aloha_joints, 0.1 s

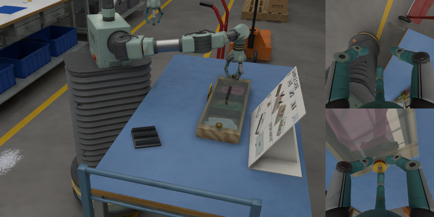R joints 99 30 -101 57 -114 107 83, 635 -282 72, 0 -1 -100, 2 100 -1, 35, tips 0 -25 146, 23 9 145, -21 16 146. L joints 123 62 -93 116 -115 135 21, 377 320 229, 0 0 -100, 97 24 0, 55, tips 0 36 146, 31 -17 147, -31 -17 146. Torso joints 267. Base. Camera -334 -1748 831, 31 81 -49, 94 -35 1
[2.142, 1.083, -1.621, 2.022, -2.002, 2.358, 0.358, 0.39, 0.000, 0.036, 0.146, 0.031, -0.017, 0.147, -0.031, -0.017, 0.146, 1.719, 0.528, -1.769, 0.991, -1.995, 1.868, 1.446, 0.25, 0.000, -0.025, 0.146, 0.023, 0.009, 0.145, -0.021, 0.016, 0.146, 0.267, 0.000, 0.000, 0.000]

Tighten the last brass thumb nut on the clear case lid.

[2.142, 1.083, -1.621, 2.022, -2.002, 2.358, 0.358, 0.39, 0.000, 0.035, 0.146, 0.031, -0.018, 0.146, -0.031, -0.017, 0.146, 1.719, 0.527, -1.769, 0.990, -1.995, 1.868, 1.446, 0.29, 0.000, -0.028, 0.147, 0.025, 0.017, 0.147, -0.023, 0.014, 0.147, 0.266, 0.000, 0.000, -0.001]
